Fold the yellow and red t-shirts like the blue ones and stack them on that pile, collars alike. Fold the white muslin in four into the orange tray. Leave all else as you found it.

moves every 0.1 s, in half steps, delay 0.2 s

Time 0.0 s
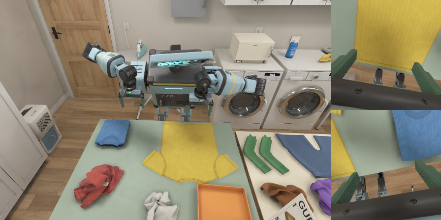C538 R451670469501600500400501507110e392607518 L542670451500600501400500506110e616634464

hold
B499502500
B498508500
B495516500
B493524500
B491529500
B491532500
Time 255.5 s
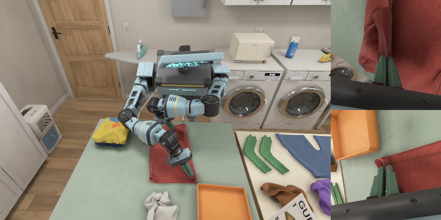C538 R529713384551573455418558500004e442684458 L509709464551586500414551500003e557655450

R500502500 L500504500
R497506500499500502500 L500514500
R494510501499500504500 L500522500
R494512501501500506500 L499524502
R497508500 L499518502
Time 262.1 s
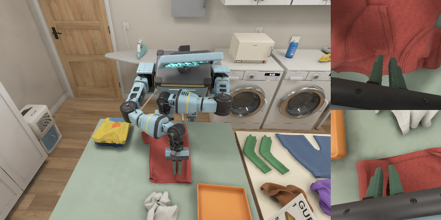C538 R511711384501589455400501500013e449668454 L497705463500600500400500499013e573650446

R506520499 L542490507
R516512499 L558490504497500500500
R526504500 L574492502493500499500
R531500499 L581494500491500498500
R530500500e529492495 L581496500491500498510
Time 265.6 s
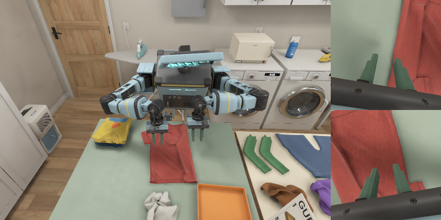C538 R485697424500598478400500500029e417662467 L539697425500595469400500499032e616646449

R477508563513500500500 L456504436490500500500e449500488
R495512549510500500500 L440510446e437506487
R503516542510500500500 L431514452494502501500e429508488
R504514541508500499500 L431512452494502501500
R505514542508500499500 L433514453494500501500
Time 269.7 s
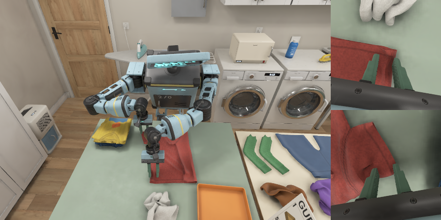C538 R463717463500600500400500500029e388673479 L480716385500589455400500500027e547661449

R500506500
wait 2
L498504499
R500504500501500498493 L500504500500500500493
R501504498
R501504498500500500494 L503504500500500500490
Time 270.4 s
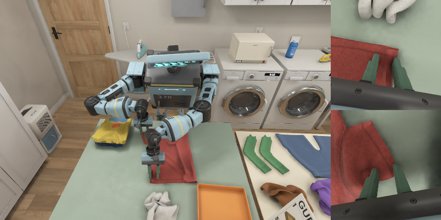C538 R463719463500600500400500500029e388674479 L480719385500589455400500500027e547663449

R503504500 L506504499500500500497
R503504500500500500495 L507502498500500500497
R503504500 L507502498
R503504500501500498496 L506504499500500500496
L506504499
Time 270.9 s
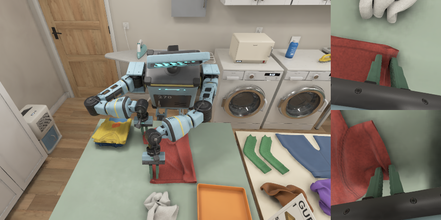C538 R463719463500600499400500500013e389675479 L481719385500589455400500500013e548663448

R503504500500500500497 L506502499500500500497
L506502499
R506504499 L506504499
L507504498
L507504498
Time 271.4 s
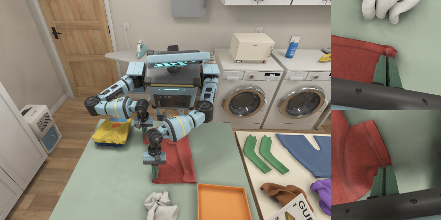C538 R463719463500600499400500500003e389675479 L482719385500589454400500500003e550663448

hold
hold
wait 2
R503502500 L504502498
R496492499 L504498498
R488480499 L504494498
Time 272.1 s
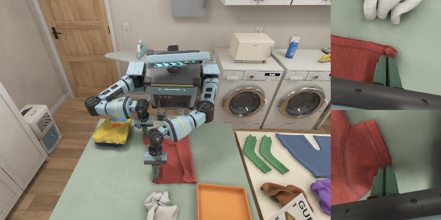C538 R464719463499600499400499500003e389675478 L483719385499589454400499500003e551663447

R483472499 L503490500
R483468499 L502486501e503486500
R496466499502500504500 L503486500499500504500e511488496
R511462499501500508500e521470473 L506488499500500510500e523492493
R520460500500500510500e528456466 L508490499501500511500
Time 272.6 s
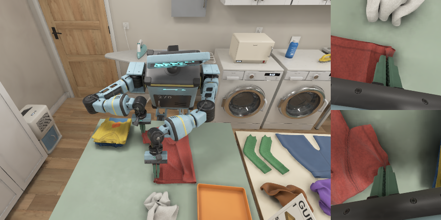C538 R460713463500600500400500500003e387672480 L484716385499589454400499500003e552662447

R523460500500500510500e530444468 L508488499501500511500
R531466499501500508500e540440465 L507492501500500513500
R544470499501500511500e553440458 L510492500501500516500
R551472499501500511500e562434459 L514494501499500517500
R553472500500500513500 L516492499499500517500
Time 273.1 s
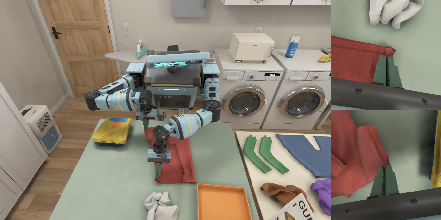C538 R467703463491600500400491500003e395660472 L486713385490588455401488500003e559660446

R556480500500500513500 L514494501501500518500
R560492501502500514500e588446467 L514496501501500518500
R564494499501500516500e592442473 L516496499501500518500
R566494500499500517500e598450477 L517496501501500518500
R563506501499498517500e599460483 L516498499501500518500
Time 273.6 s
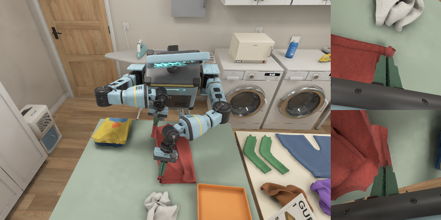C538 R482698463478597500403478500003e415645462 L490712385475586455404472500003e572662445

R561520499499498517500e599476486 L513504500501502518500
R561524499499500517500 L513506500500502520500
R561524499499500517500e597502492 L514506501500500520500
R553528500501500516500e590502499 L513506500501500516500
R544532501502500514500 L510506500499500514500
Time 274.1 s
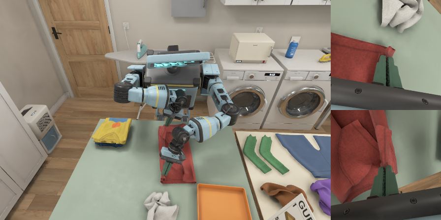C538 R499701463462592500408462500003e442637458 L494712385460580455410456500003e583666445

R537536501500500513500 L509508502499500514500
R536534500499500512500e560538498 L510508500500500513500
R524520501499500507500 L507504501501500508500
R509506502
hold
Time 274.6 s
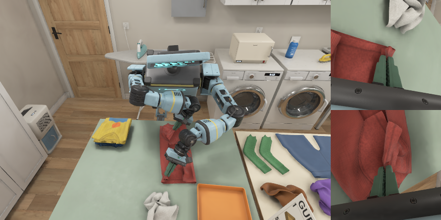C538 R510710463450587500413450500003e462642458 L497714385451574454417445500003e591671447

L500502500
hold
hold
hold
L501502498
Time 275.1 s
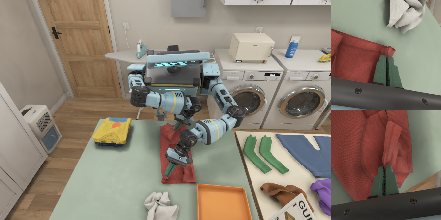C538 R510710463450587500413450500003e464643458 L497714385450574455417444500003e592672447

hold
hold
hold
Re500512497
Re492536491
Re493550489 Le500502500
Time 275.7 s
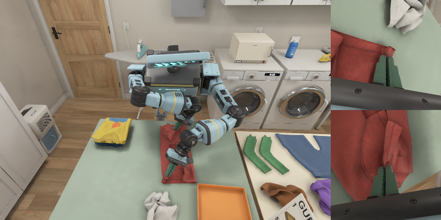C538 R510710463450587500413450500003e464643458 L497714385450574455417444500003e592672447

Re492552491
Re495550494
R507504501 L500502500
R523510500e525504504 L500506500
R528512499e535492507 L500508500
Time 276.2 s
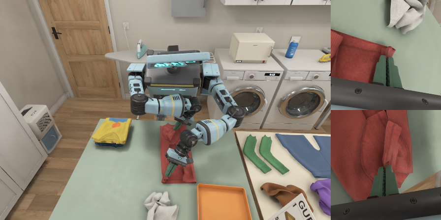C538 R510710463450587500413450500003e462655455 L497714384450574455417444500003e592672447

R523510500 L500504500
R514508501 L500504500
R512510501e512516501
R510506500e507518501 L500502500
hold
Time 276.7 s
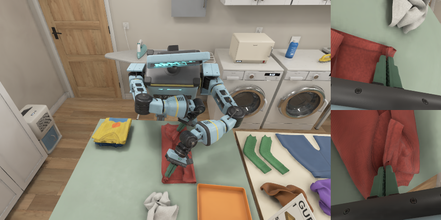C538 R516713463450587500413450500003e467655457 L497716385450574455417444500003e592673448

R500500500
hold
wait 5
R500500500500500500506 L500498500500500500506
hold
R501498498
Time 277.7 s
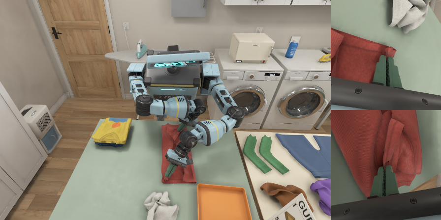C538 R517713463450587500413450500003e468658457 L497716385450574455417444500003e592673448

L500500500500500500497
hold
hold
L500500500500500500506
hold
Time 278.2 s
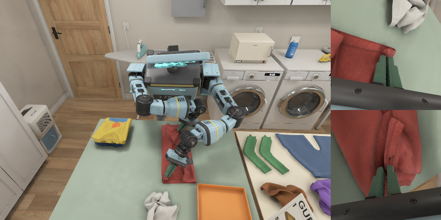C538 R517713463450587500413450500007e468658457 L497715385450574455417444500003e592673448

hold
L500500500500500500497
hold
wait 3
L500500500500500500506
hold
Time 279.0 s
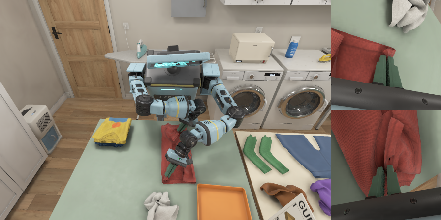C538 R517713463450587500413450500007e468658457 L497715385450574455417444500003e592673448

hold
L500500500500500500497
hold
L500500500500500500506
hold
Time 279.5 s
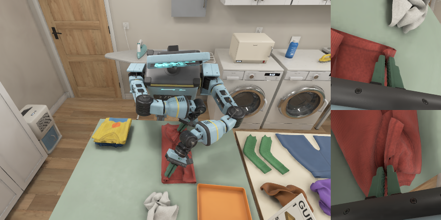C538 R517713463450587500413450500007e468658457 L497715385450574455417444500003e592673448

hold
R500500500500500500507 L500500500500500500507
R502500501e500508500
Re503514500 L501498498
Le503490500
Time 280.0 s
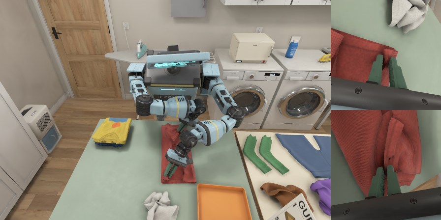C538 R517713463450587500413450500014e468658457 L497715385450574455417444500015e592673448

hold
L500498500
hold
hold
hold
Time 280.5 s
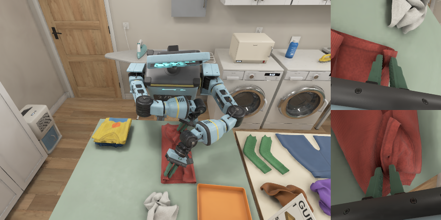C538 R517713463450587500413450500014e468659457 L497715385450574455417444500015e592672447

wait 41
R500500500500500500508 L500500500500500500507
R500498500
hold
hold
R504498498500500497500 L506498499499500494500
